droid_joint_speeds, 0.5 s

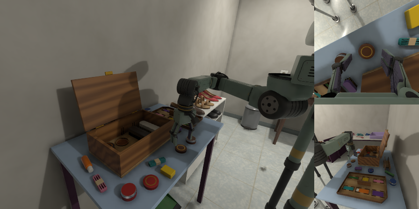R joints 38 91 -84 133 -85 94 -60, 533 166 64, 0 0 -100, 42 91 0, 78. Torso joints 615. Base. Camera 263 700 456, 58 -73 -36, -77 -63 3

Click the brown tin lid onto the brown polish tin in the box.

[0.01, -0.09, -0.22, 0.01, -0.22, -0.10, -0.01, 0.35, 0.000, 0.000, 0.000, 0.000]
